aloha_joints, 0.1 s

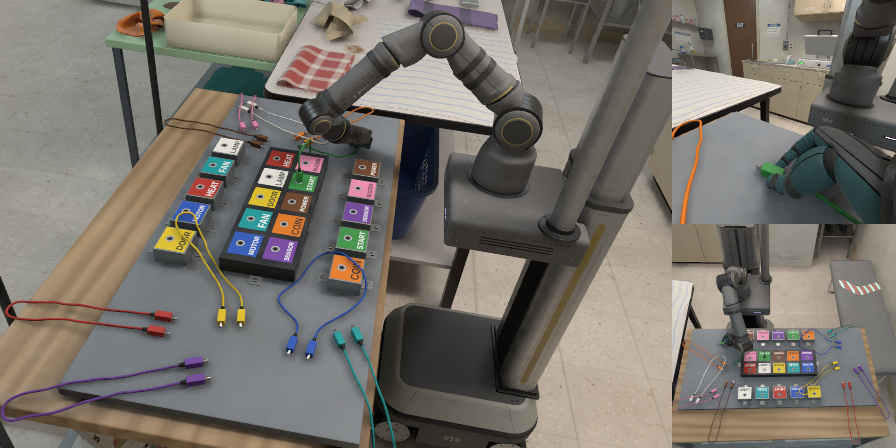R joints 7 45 20 92 140 -95 36, 412 -74 30, 8 -63 -77, -99 -12 0, 3, tips 14 29 105, 13 51 106, 5 36 62. Torso joints 525. Base. Camera 342 1168 780, 6 -77 -63, -98 -15 9
[0.122, 0.788, 0.355, 1.608, 2.445, -1.660, 0.626, 0.03, 0.014, 0.029, 0.105, 0.013, 0.051, 0.106, 0.005, 0.036, 0.062, 0.525, 0.000, 0.000, 0.000]

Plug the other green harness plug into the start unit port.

[0.140, 0.726, 0.369, 1.625, 2.452, -1.687, 0.573, 0.00, 0.016, 0.051, 0.095, 0.017, 0.030, 0.096, 0.005, 0.036, 0.059, 0.525, 0.000, 0.000, 0.000]
